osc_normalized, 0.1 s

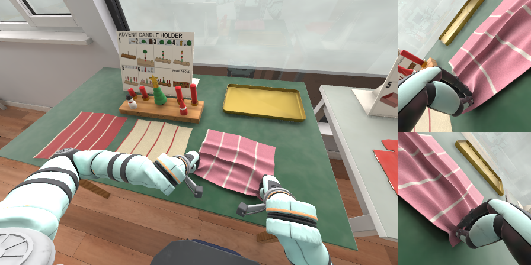R 375 -101 21, 1 0 -100, 99 -10 1, 0, tips 14 38 102, 17 49 105, 3 47 104. L 404 125 21, 3 0 -100, -99 11 -3, 0, tips 14 -38 101, 17 -49 104, 4 -48 104. Base. Head 15 38. Camera 199 23 504, 59 20 -78, 25 -97 -6

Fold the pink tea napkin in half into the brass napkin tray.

[0.007, 0.000, 0.024, 0.001, -0.011, -0.016, 1.00, 0.000, 0.000, 0.000, 0.000, 0.000, 0.000, 0.000, 0.000, 0.000, 0.007, -0.003, 0.021, -0.012, -0.015, -0.015, 1.00, 0.000, 0.000, 0.000, 0.000, 0.000, 0.000, 0.000, 0.000, 0.000, 0.000, 0.000, 0.000, 0.000, 0.000]
